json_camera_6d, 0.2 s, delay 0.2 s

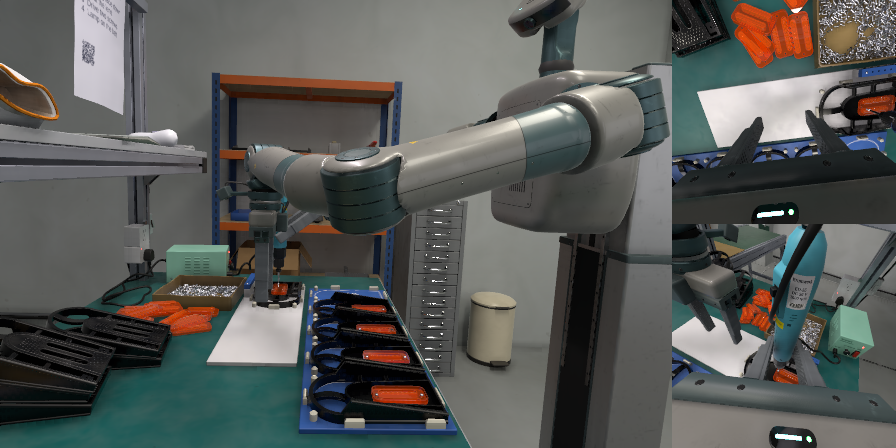R -139 27 1026, -78 58 -23, -37 -14 92, 36. L -148 134 864, -4 99 13, -5 -13 99, 79. Base. Camera 328, 4 -99 -13
{"right": {"position": [-0.139, 0.027, 1.026], "rotation": [-0.503, -0.801, -0.324, -0.374, -0.136, 0.917], "gripper": 0.036}, "left": {"position": [-0.148, 0.134, 0.864], "rotation": [-0.998, -0.028, -0.056, -0.052, -0.134, 0.990], "gripper": 0.079}, "base": [0.000, 0.000, 0.000]}

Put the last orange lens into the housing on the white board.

{"right": {"position": [-0.138, 0.032, 1.027], "rotation": [-0.498, -0.804, -0.325, -0.377, -0.136, 0.916], "gripper": 0.026}, "left": {"position": [-0.147, 0.134, 0.864], "rotation": [-0.998, -0.029, -0.056, -0.052, -0.134, 0.990], "gripper": 0.079}, "base": [0.000, 0.000, 0.000]}
